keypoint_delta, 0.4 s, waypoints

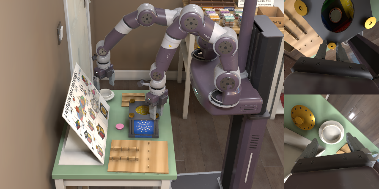R -180 1143 1755, 0 100 0, 68 0 73, 92. L 78 1083 1440, 1 100 0, 72 0 69, 32. Base. Camera 1213, 1 56 83, 100 -1 0

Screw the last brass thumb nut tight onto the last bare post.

R500500500 L500501501496499503504499496 B500500500
